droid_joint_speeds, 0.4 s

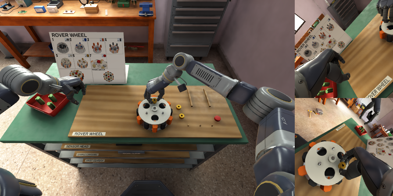R joints 25 72 -85 66 104 -70 -64, 520 -35 95, 0 -2 -100, -13 99 -2, 18, tips 13 30 124, 24 63 126, 6 63 124, -10 41 57, -22 41 52. L joints 79 83 -90 110 72 -57 18, 474 295 173, 0 0 -100, -96 26 0, 23, tips 15 -20 125, 15 -73 126, 7 -44 74, -10 -40 66, -21 -39 60. Torso joints 604. Base. Head 0 52. Camera 109 1 638, 61 0 -79, 0 -100 0

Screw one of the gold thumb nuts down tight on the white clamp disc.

[0.34, 0.08, -0.38, 0.80, -1.05, 0.79, 2.32, 0.97, 0.000, 0.000, 0.000, 0.000, 0.000, 0.000, 0.000, 0.000, 0.000, -0.002, 0.002, -0.002, 0.000, 0.000, 0.000, 0.00, 0.00, 0.00, 0.00, 0.00, 0.00, 0.00, 0.76, 0.000, 0.000, 0.000, 0.000, 0.000, 0.000, 0.000, 0.000, 0.000, 0.000, 0.000, 0.000, 0.000, 0.000, 0.000, 0.002, 0.000, 0.000, 0.000, 0.00, 0.00]
